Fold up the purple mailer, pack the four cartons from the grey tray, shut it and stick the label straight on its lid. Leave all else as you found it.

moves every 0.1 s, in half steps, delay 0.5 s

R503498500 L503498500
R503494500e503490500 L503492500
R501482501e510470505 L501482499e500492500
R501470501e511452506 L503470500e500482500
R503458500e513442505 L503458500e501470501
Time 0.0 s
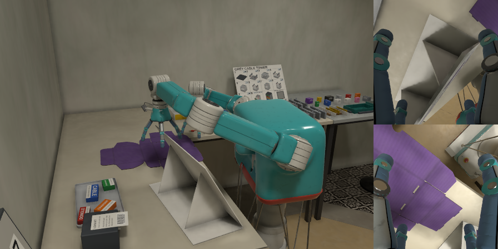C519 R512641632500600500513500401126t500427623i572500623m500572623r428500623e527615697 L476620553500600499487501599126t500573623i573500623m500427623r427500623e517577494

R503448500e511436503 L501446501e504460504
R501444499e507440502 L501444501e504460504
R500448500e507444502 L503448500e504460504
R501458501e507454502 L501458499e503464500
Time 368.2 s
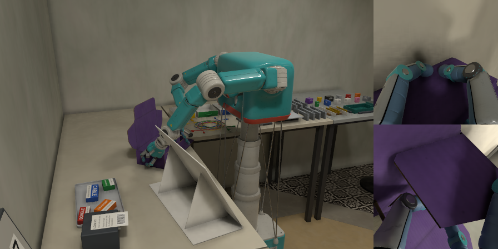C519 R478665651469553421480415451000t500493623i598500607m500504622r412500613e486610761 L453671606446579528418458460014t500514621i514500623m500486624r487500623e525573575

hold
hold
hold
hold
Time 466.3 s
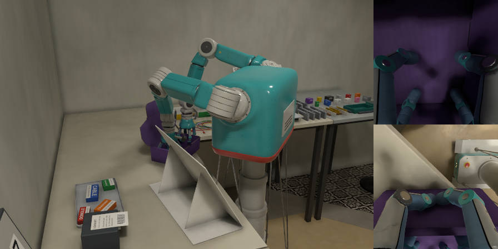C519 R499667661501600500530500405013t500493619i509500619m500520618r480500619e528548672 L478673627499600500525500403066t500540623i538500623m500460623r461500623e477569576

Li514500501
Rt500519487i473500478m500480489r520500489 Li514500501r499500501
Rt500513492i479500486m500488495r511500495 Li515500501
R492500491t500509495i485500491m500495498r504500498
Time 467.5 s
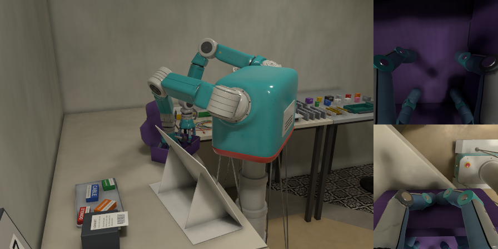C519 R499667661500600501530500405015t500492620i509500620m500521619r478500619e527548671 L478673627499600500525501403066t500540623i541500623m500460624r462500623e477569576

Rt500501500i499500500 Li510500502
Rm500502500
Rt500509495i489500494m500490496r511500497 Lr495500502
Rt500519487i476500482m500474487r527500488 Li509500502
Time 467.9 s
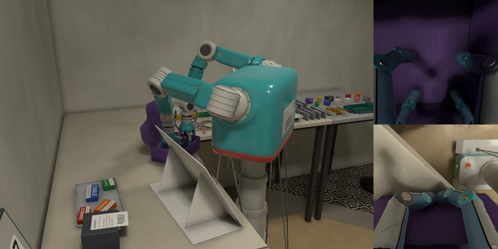C519 R499671661500600501530500405021t500491621i510500620m500526621r472500621e527552673 L478673627499600500525500403066t500540623i541500623m500461623r462500623e477569576

Rt500526478i467500469m500464477r537500477 Lt500500501
Rt500524479m500471481r529500481
Li509500502
Rt500522481m500470481r530500481 Lr494500501
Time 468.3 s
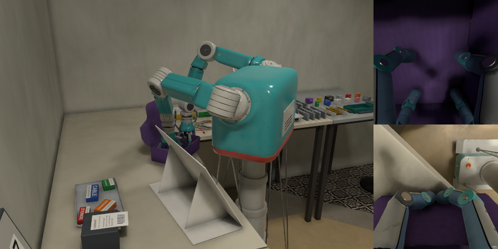C519 R499671661500600501530500405024t500491621i510500620m500528622r469500622e527552673 L478673627500600500525500403066t500540623i541500623m500461623r461500623e477569576

Li508500501
hold
hold
R494498490
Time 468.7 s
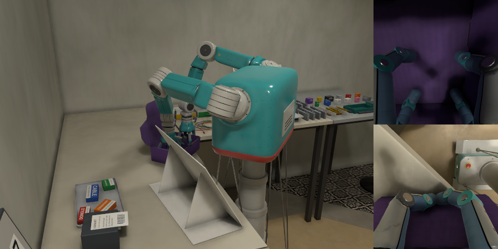C519 R499671661500600501530500405014t500494619i508500619m500521619r478500620e527552673 L478673627500600500525500403066t500540624i541500623m500461623r461500623e477569576

Re501506506 Lt500501500i507500502r493500502
hold
hold
hold
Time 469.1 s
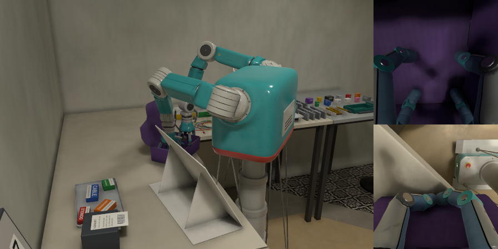C519 R499671661500600500530500405014t500494619i508500619m500521619r478500620e527552673 L478673627500600500525500403066t500540624i541500623m500461623r461500623e477569576

Li507500501r493500501
Lt500500499
hold
hold
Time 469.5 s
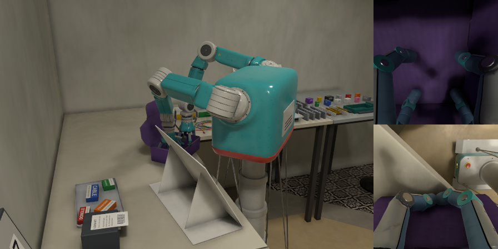C519 R499671661500600500530500405014t500494619i508500619m500521619r478500620e527552675 L478673627500600500525500403066t500540624i541500623m500461623r461500623e477569576

Li507500502
Ri468500469m500501498r498500498
Rm500508498r491500499 Lr494500502
Rr492500498
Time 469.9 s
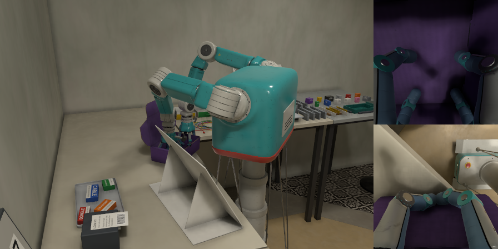C519 R499671661500600500530500405014t500494619i508500619m500521619r478500620e527552675 L478673627500600500525500403066t500540623i540500623m500461623r460500623e477569576

Rm500508497r492500498
R493496488m500509498r490500498
Rm500509502r488500502
Rm500503503r493500503
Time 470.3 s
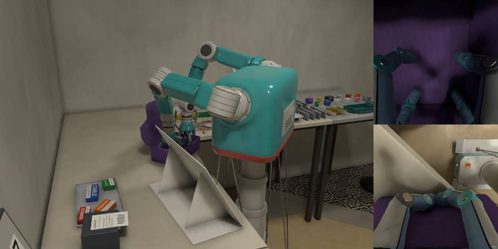C519 R499671661500600500530500405015t500494619i507500619m500523619r476500619e527552675 L478673627499600500525500403066t500540623i540500623m500461623r460500622e477569576

Rm500498503r499500503 Lr496500502
Rm500497503r500500503 Lt500500501r496500503
Rm500499503r500500503 Li509500503
Rm500501503 Li509500502
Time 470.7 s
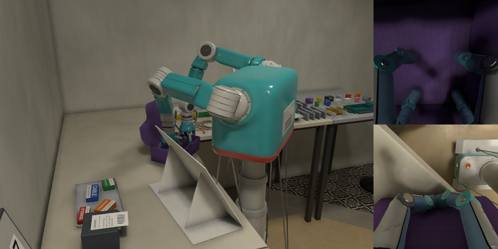C519 R499671661500600501530500405024t500496618i505500618m500533616r465500617e527552674 L478673627499600500525500403066t500540623i539500623m500461623r459500623e477568576

Lr496500502
Lr497500502
Rt500494500i498500497m500496501r509500501 Li509500502
R496496486t500465505i534500506m500504501r501500500
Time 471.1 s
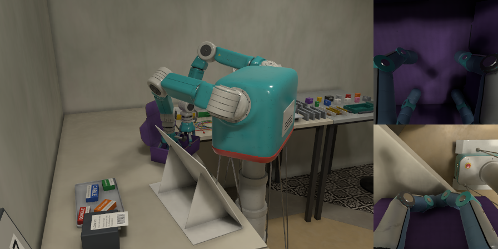C519 R499671661500600501530500405025t500496618i505500618m500534620r461500621e527552674 L478673627499600500525500403066t500540623i539500623m500461623r459500623e477568576

Rt500459505i542500506m500512501r492500500
Rt500465503i542500504m500512500
Rt500484500i523500500
Ri508500499 Li509500501r496500501
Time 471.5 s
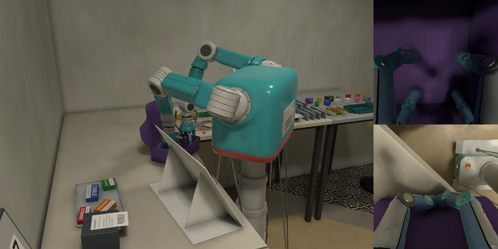C519 R499671661500600501530501405026t500495618i505500618m500535623r460500623e527552674 L478673627499600500525500403066t500540623i539500623m500461623r460500624e477568576

R500480500497500499500i500500499e513492522
R500442500494500501500t500501500i498500500e539470554
R499416503i498500500e550460561
R498414504502500499500e547460549
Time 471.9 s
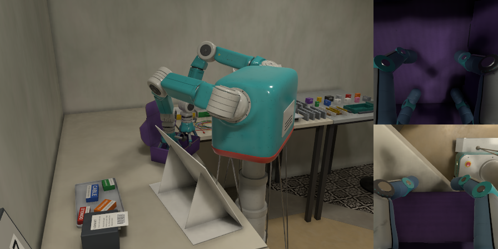C519 R499671659500600500530500405075t500455623i544500624m500544624r456500623e527552673 L478673627499600500525500403066t500540623i540500623m500461623r460500624e477568576

R500434512505500497500e540476539
R507468524e532498539
R514490531e530510543 Lr497500501
R513496534e531514544 Lt500500499
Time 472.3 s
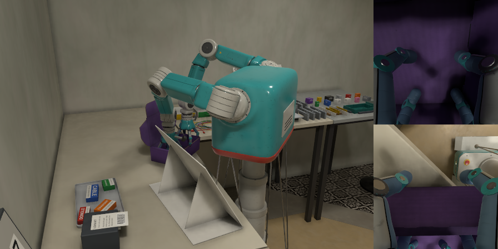C519 R499663659499600498530498405079t500453623i547500623m500546623r454500623e534546682 L478673627499600500525500403066t500540623i540500623m500461623r460500623e477568576

R509504527e521516532
R504518511
R499526503
R498524501 Lt500500501
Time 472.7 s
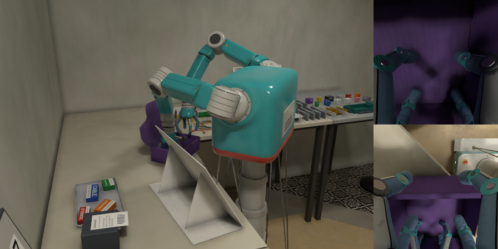C519 R500651663500600500530500405079t500454623i547500623m500546623r454500623e542544691 L478673627499600500525500403066t500540623i540500623m500461623r460500623e477568576

R501518502 Lr497500502
R501518502
hold
Rm500500501 Li508500502
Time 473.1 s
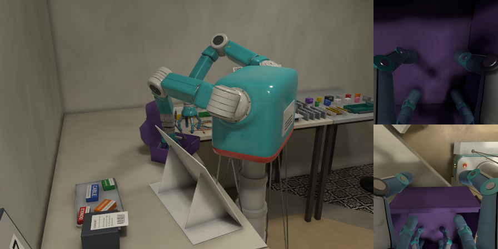C519 R502653667500600500530500405079t500454623i546500623m500546623r454500623e543548695 L478673627499600500525500403066t500540622i540500623m500461623r460500623e477568576

hold
Rr498500502 L507514496499498498500t500510500i518500501m500491501r488500501
L508500498499492498500t500521500i529500499m500483501r477500500e507490503
Rm500500502 L510494497499490498500t500530498i541500495m500476501r465500497e508486505
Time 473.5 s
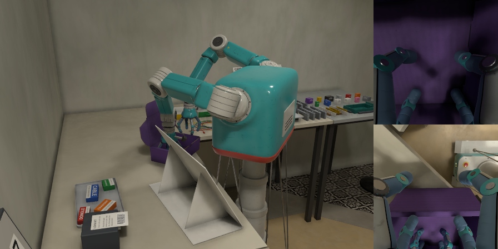C519 R501654667499600499530499405079t500454623i546500623m500546622r455500622e544548696 L478673627499600500525500403066t500540623i540500623m500461623r460500623e477569576

Rr497500502 L510494497t500534495i540500489m500474499r459500491
L511494496t500522496i513500498r474500493
L511496496t500507500i497500503m500490499r485500494
Rr496500502 L508498498t500496503i489500506
Lt500494503r499500500
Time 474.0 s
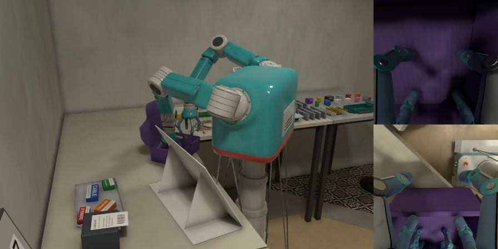C519 R501654667498600498531499405079t500454623i546500623m500546622r455500622e544548696 L479673627499600500528500404089t500552624i558500624m500450624r447500624e478567577

Rr495500502 Lr502500501
Rm500501501r495500501 Lr505500503
Lt500499500r506500503
Rr494500501 Lr506500503
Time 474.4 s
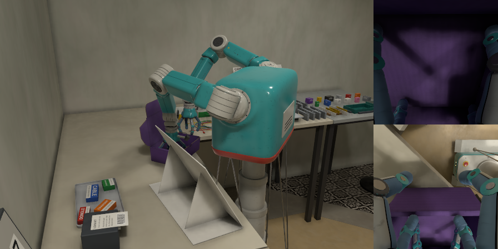C519 R501654667499600498531499405079t500454623i546500623m500546623r455500623e545548696 L481672626500600500530500404126t500578621i578500621m500427623r416500618e479566577

Lr506500503
Lr505500502
Rr493500501 Lr505500502
hold
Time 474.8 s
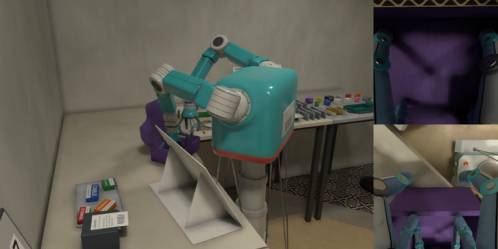C519 R501654667498600498531499405079t500454623i546500623m500546623r455500623e545548696 L482672626500600500529500404126t500573623i573500623m500427623r419500620e479565577

Lr502500500
Lr500500499
Rr492500501 Lr499500499
Lt500501500
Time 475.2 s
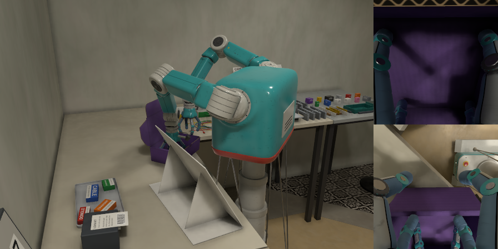C519 R501654667498600498530499405079t500454623i546500623m500546623r455500623e545548696 L482672626500600500530500404126t500573623i573500623m500427623r426500623e479565577

hold
Rr491500501 Lr499500500
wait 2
Rm500502501
Rr490500501 Lt500502499
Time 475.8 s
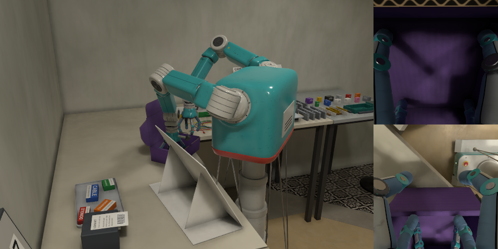C519 R501654667498600498530499405079t500454623i546500623m500546623r455500623e545548696 L482672626500600500530500405126t500572624i573500623m500427623r428500623e479565577

L496502500
Rr490500500
Rr489500500
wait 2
L497498499
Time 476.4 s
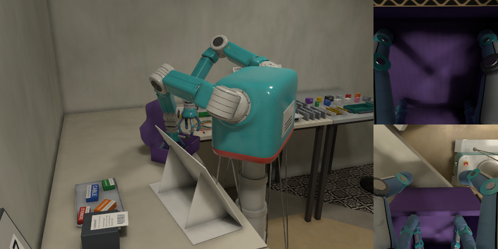C519 R501654667498600498530499405079t500454623i546500623m500546623r455500623e545548696 L482673626500600500530500405126t500573623i573500623m500427623r427500623e479566577

Rr489500501 L496498498t500499500
L495498496
L497498495
Rr488500501
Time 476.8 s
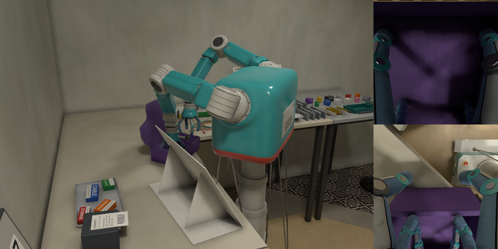C519 R501654667499600498530499405079t500454623i546500623m500546623r454500623e545548696 L481673626500600500530500405126t500574623i573500623m500427623r427500623e479566577

Lt500501500
hold
hold
L496500498
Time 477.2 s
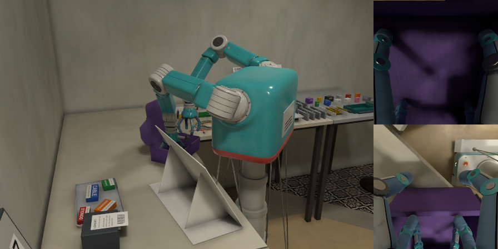C519 R501654667499600498530499405079t500454623i546500623m500546623r454500623e545548696 L481673625500600500530500405126t500572623i573500623m500427623r428500623e478565577

L495500496
Rr487500500 L497498495t500502499
L498498497
Rm500503501
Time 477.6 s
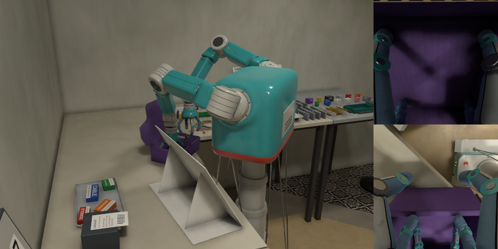C519 R501654667498600498530499405079t500454623i546500623m500546623r454500623e545548696 L481673625500600500530500405126t500572623i573500623m500427623r428500623e478565577

L497500499
Rm500502501
hold
hold
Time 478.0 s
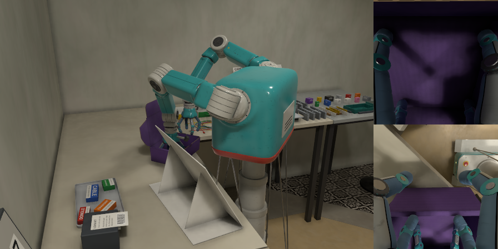C519 R501654667498600498530499405079t500454623i546500623m500546623r454500623e545548696 L480673624500600500530500405126t500572623i573500623m500427623r428500623e478565576

Rr490500501 Lt500502499
L498502497
L498504497
hold
